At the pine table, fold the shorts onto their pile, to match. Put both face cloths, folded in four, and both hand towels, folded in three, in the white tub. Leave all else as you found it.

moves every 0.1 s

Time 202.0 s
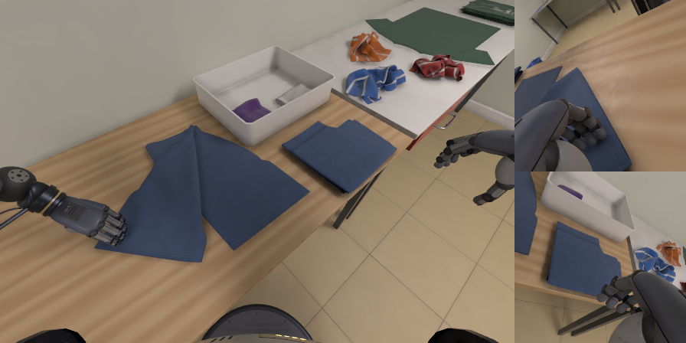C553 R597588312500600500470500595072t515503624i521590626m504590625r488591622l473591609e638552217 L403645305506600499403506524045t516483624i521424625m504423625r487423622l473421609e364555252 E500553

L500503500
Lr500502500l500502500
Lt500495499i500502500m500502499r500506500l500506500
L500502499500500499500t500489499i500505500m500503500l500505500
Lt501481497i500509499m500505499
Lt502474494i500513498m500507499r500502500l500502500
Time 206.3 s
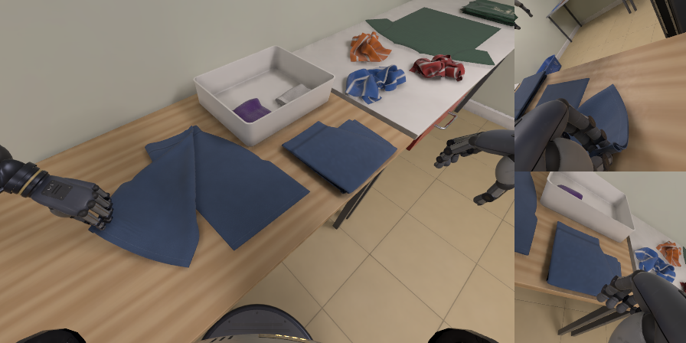C553 R597588312500600500470500595072t515503624i521590626m504590625r488591622l473591609e638552217 L408625307509600498402509516000t516457622i521442626m504444625r487448622l472446609e363554244 E500553

L513474505500496502500r500502499
L514474506500496502500
L515474506500496503500r500501500l500501500
L517475507501496503500
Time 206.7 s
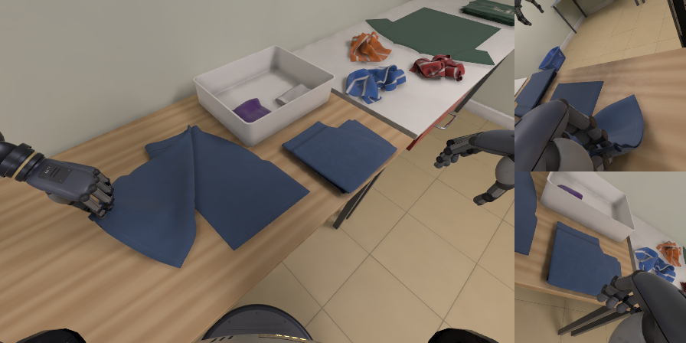C553 R597588312500600500470500595072t515503624i521590626m504590625r488591622l473591609e638552217 L414613310505600499401505509000t517456622i523443626m505445625r487449621l472447609e363553244 E500553

L518476507501496502500
L518477507500496502500
L519478506500496502500
L519480507500495502500
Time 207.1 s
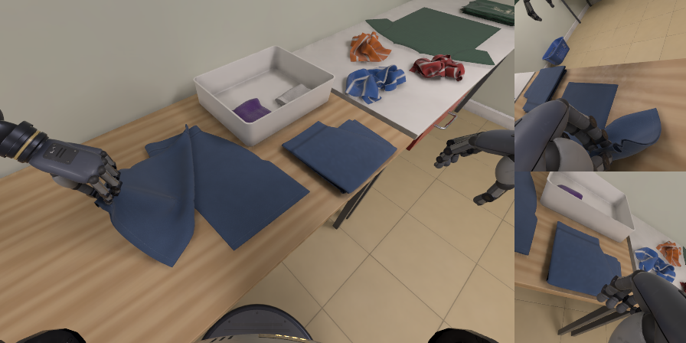C553 R597588312500600500470500595072t515503624i521590626m504590625r488591622l473591609e638552217 L422603313502600500400502503000t517456622i523443626m505445625r487450622l472448609e363552247 E500553

L519481507500495503500
L520483507500496503500
L521484507501496503500e504490515
L521485506500495503500
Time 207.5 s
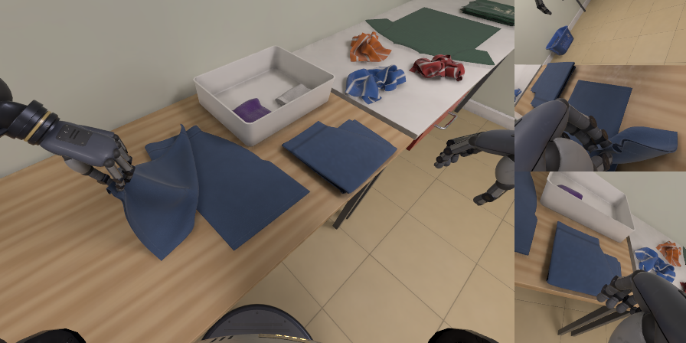C553 R597588312500600500470500595072t515503624i521590626m504590625r488591622l473591609e638552217 L430596316497600500400497497000t517456622i523443626m505445625r487450622l472448609e364549253 E500553

L521484506500495503500
L523485506500496504500
L524486506500496504500
L525487506499495503500
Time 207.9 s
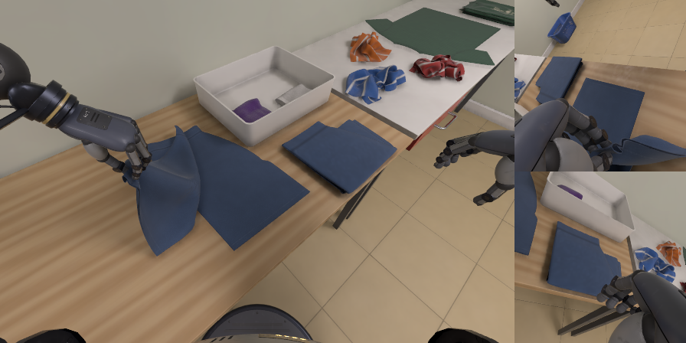C553 R597588312500600500470500595072t515503624i521590626m504590625r488591622l473591609e638552217 L440589318492600499401491490000t516456622i523443626m505445625r487450622l472448609e367544262 E500553

L526487506499495503500
L527487506500495504500e513481524
L528488506500495504500
L528489506500496503500
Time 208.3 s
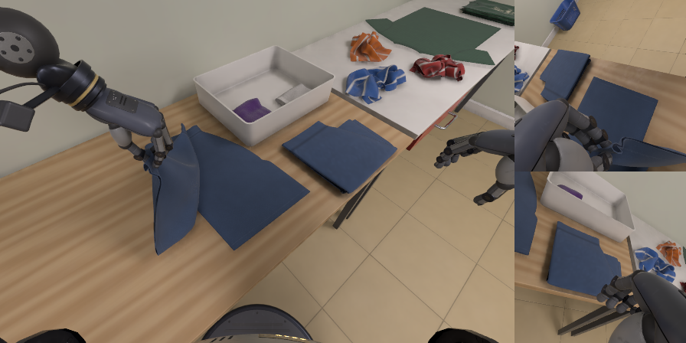C553 R597588312500600500470500595072t515503624i521590626m504590625r488591622l473591609e638552217 L452584321486599497403486482000t516456622i523443626m505445625r487449622l472448609e372537273 E500553

L529491506500496503500
L529492506500495503500
L526493505500496503500
L520495504500497503500
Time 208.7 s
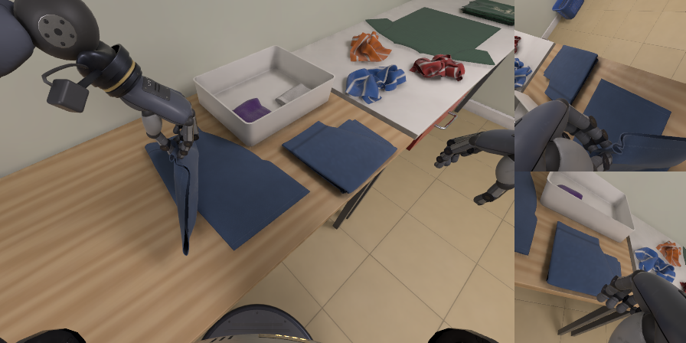C553 R597588312500600500470500595072t515503624i521590626m504590625r488591622l473591609e638552217 L462581323482598495404482477000t516456622i523443626m505445625r487449622l472448609e380530283 E500553

L512497502
L505498500
hold
hold
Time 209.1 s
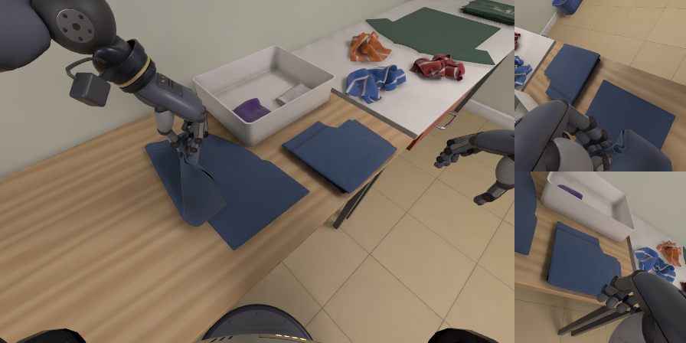C553 R597588312500600500470500595072t515503624i521590626m504590625r488591622l473591609e638552217 L467579324480598495405480475000t516456622i523443626m505445625r487449622l472448609e383529286 E500553

hold
L500500500
hold
hold
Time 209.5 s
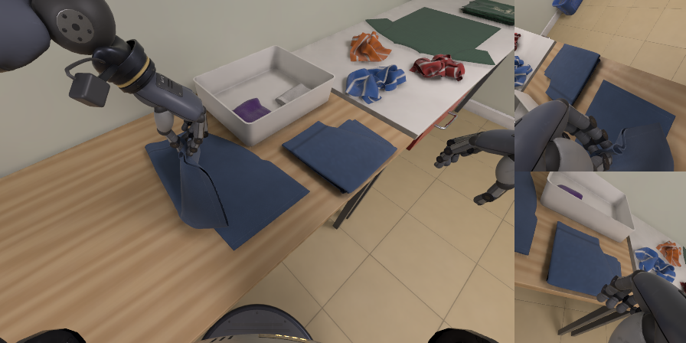C553 R597588312500600500470500595072t515503624i521590626m504590625r488591622l473591609e638552217 L467579324480598495405480475000t516456622i523443626m505445625r487449622l472448609e383529286 E500553

hold
hold
hold
hold
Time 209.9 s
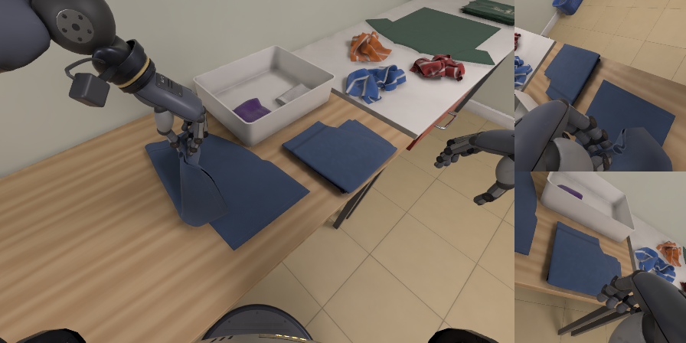C553 R597588312500600500470500595072t515503624i521590626m504590625r488591622l473591609e638552217 L467579324480598495405480475000t516456622i523443626m505445625r487449622l472448609e383529286 E500553

hold
hold
hold
hold
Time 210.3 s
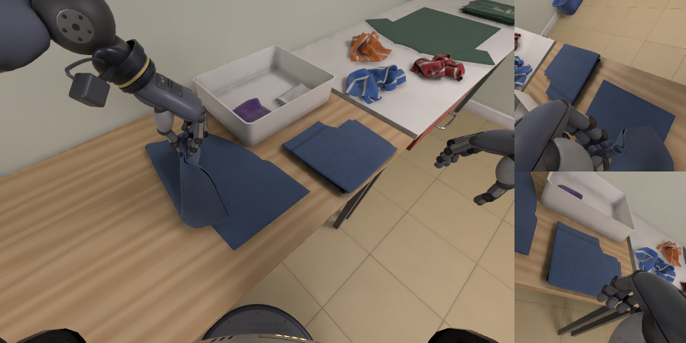C553 R597588312500600500470500595072t515503624i521590626m504590625r488591622l473591609e638552217 L467579324480598495405480475000t516456622i523443626m505445625r487449622l472448609e383529286 E500553

hold
hold
hold
hold
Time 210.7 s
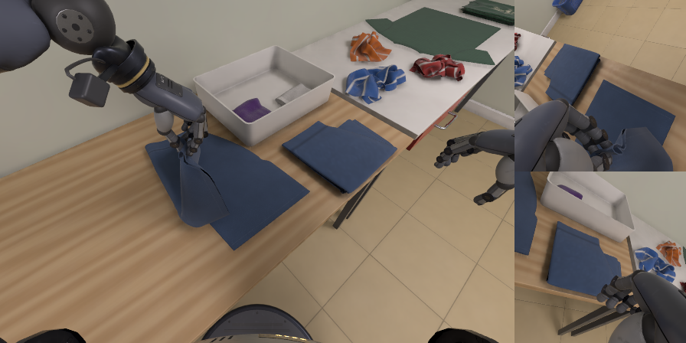C553 R597588312500600500470500595072t515503624i521590626m504590625r488591622l473591609e638552217 L467579324480598495405480475000t516456622i523443626m505445625r487449622l472448609e383529286 E500553

hold
hold
hold
hold
